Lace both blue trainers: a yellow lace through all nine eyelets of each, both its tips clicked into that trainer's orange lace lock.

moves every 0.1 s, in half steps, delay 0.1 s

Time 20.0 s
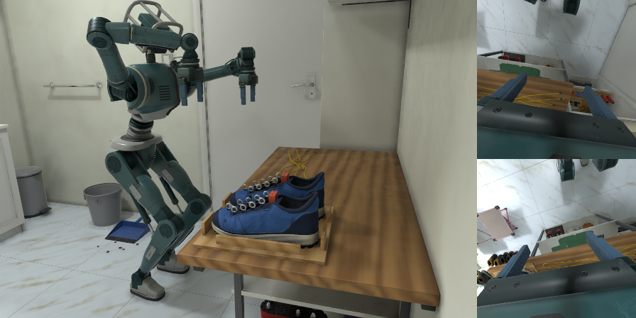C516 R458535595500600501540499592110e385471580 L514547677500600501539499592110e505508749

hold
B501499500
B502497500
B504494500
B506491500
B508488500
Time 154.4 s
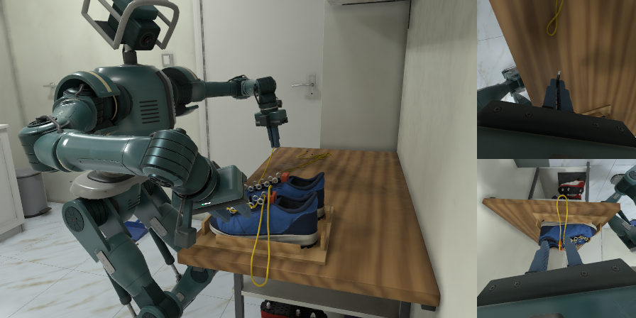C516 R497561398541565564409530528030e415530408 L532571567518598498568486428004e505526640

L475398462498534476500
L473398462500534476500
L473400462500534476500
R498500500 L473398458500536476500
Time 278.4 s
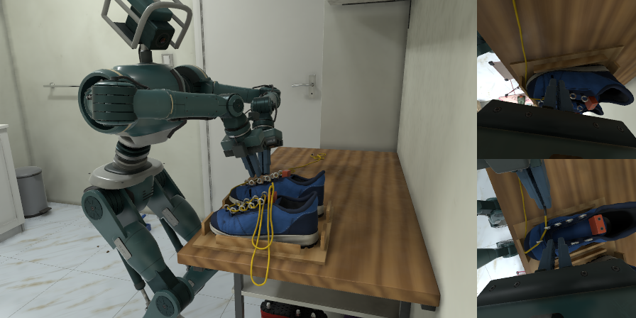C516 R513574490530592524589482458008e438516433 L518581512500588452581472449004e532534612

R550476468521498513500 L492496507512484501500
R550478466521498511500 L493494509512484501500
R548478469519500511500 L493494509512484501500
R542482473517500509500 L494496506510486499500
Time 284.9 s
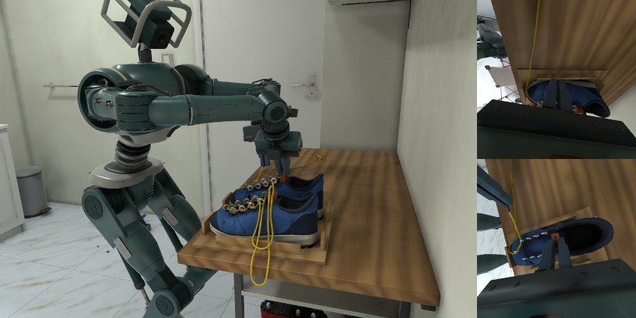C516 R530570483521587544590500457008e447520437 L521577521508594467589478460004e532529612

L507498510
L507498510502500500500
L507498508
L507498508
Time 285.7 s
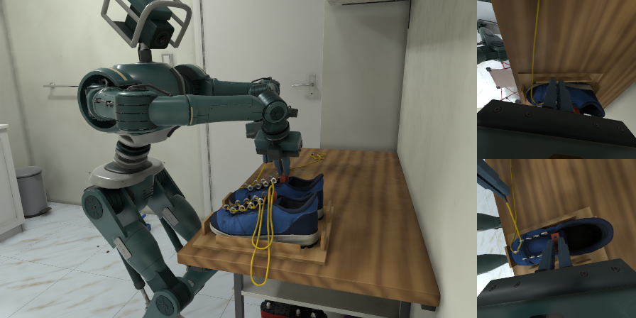C516 R530570483521587544590500457008e447520437 L523576526508594467589478459004e532528617

L507498510
L507498510
L507498510
L509498509502500500500
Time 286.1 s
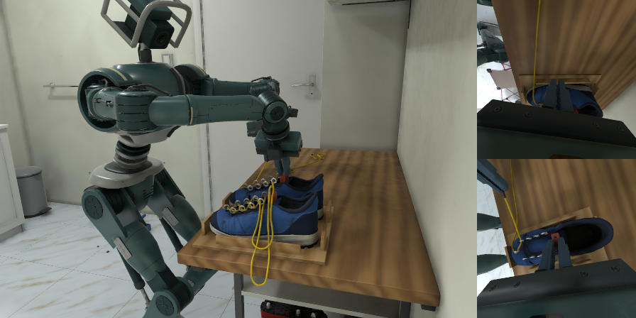C516 R530570483521587544590500457008e447520437 L524575528508594468589479459004e532527618

L507498508
L504500504
L502500502
hold
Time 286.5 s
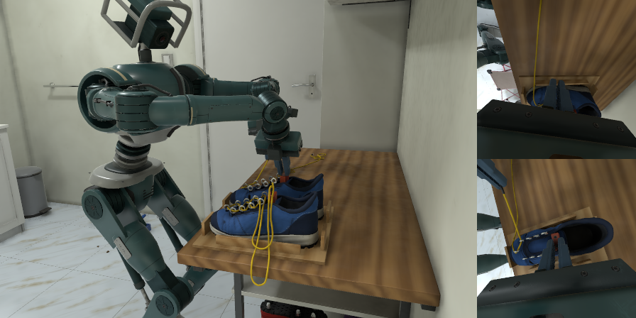C516 R530570483521587544590500457008e447520437 L525574529508595469589479459004e532527620

hold
hold
hold
L504504498
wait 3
L511498517e497490518
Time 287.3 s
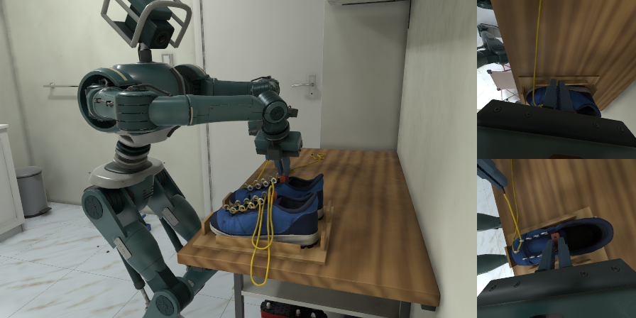C516 R530570484521587544590500457008e447520437 L525574529508595469589479459004e532527620

L519494535500498500500
L523492544
L523492544502500500500
L523494546
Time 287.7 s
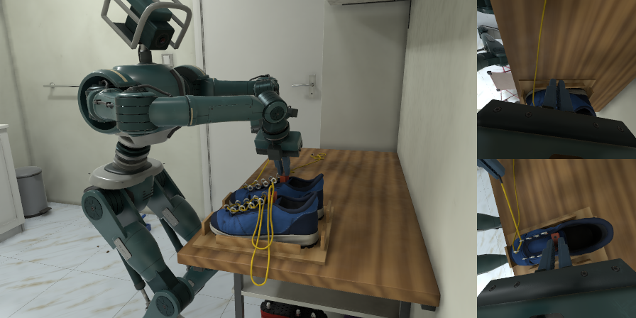C516 R530570484521587544590500457008e447521437 L528573536509595468589478460004e530525629

L523496546502500500500
L521496547502498500500
L521494547
L523494546502500500500
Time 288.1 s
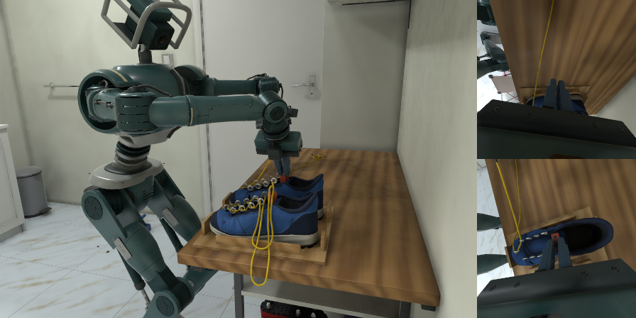C516 R530570484521587544590500457008e447521437 L532572546509595470589479460004e527525638

L523494544
L521496545502500500500
L523496544
L523496546502500500500
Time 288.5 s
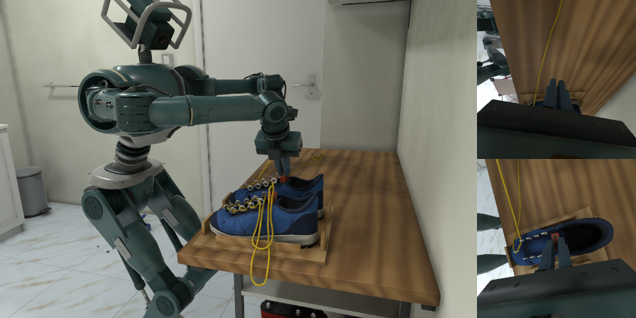C516 R530570484521587544590500457008e447521437 L537570556510595471589479460004e523525647

L523494546
L523494546e476490536
L523494546502498500500
L523494544
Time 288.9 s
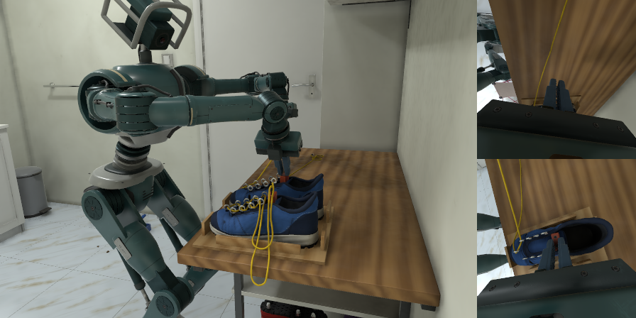C516 R530570484521587544590500457008e447521437 L541569566510595471589479459004e518523654

L523494544502500498500
L521496547
L521496547502500500500
L523496546
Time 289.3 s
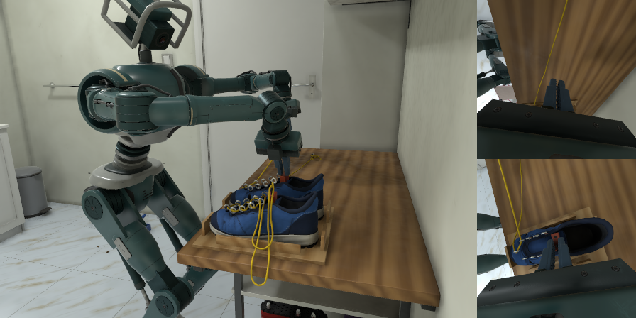C516 R530570484521587544590500457008e447521437 L546567575511595472589478460004e513523660

L523494544
L523494544502498500500
L521494545
L521496547502500500500
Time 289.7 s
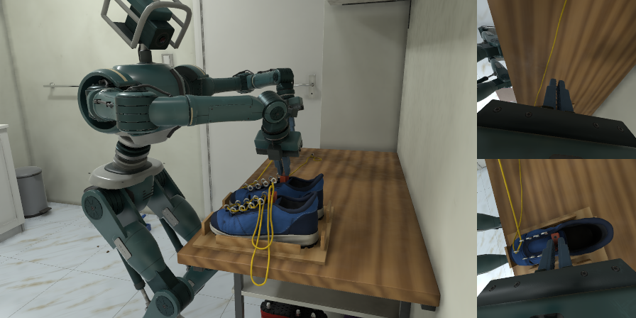C516 R530570484521587544590500457008e447521437 L550566585511596473589478460004e508523665

L523496546
L523494544502500500500
L523494544
L521494545
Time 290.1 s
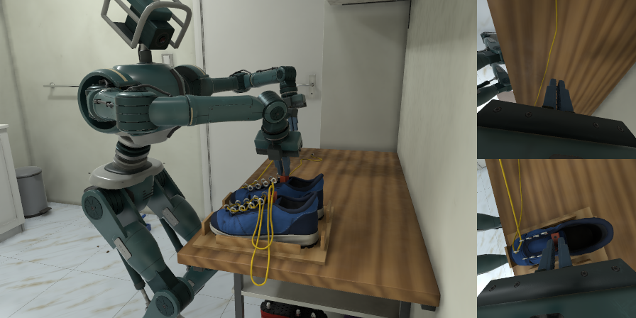C516 R530570484521587544590500457008e447521437 L555564595511596474589479460004e504522668

L521496547
L523496546502500500500
L523494546
L523494544
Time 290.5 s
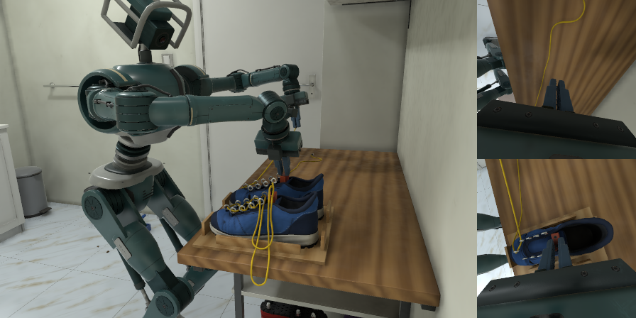C516 R530570484521587544590500457008e447521437 L559563603511596474589479460004e501522671

L521494545502498500500
L521494545
L523494544502500498500
L523496546
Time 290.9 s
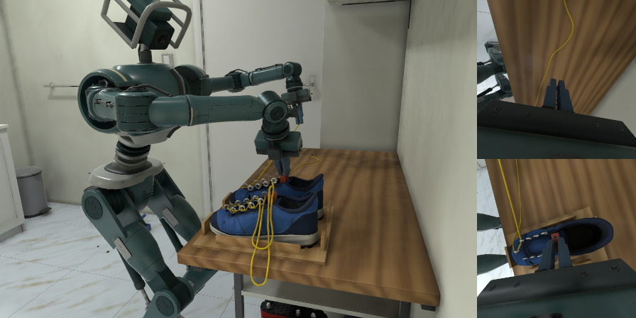C516 R530570484521587544590500457008e447521437 L563561614512596475589479460004e499522672

L523496546
L523494546502498500500
L523494544
L521494545502500500500
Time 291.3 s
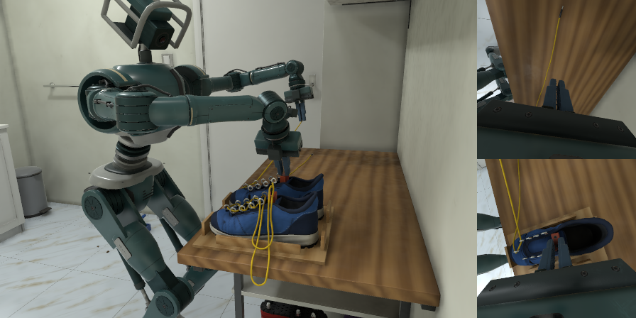C516 R530570484521587544590500457008e447521437 L567560623512596476589478460004e498522673

L521494545
L523496546502500500500
L523496544
L521496539
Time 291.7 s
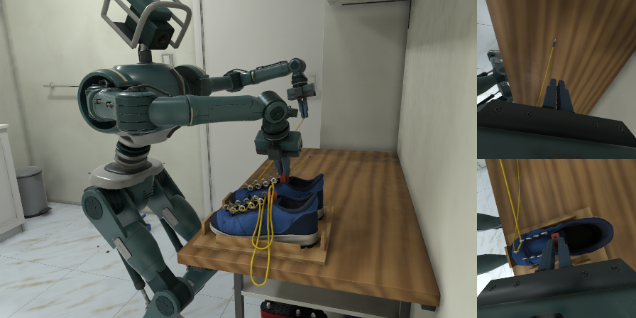C516 R530570484521587544590500457008e447521437 L572559633512596476589479460004e498522673

L516496531
L509498517
L504500506
hold
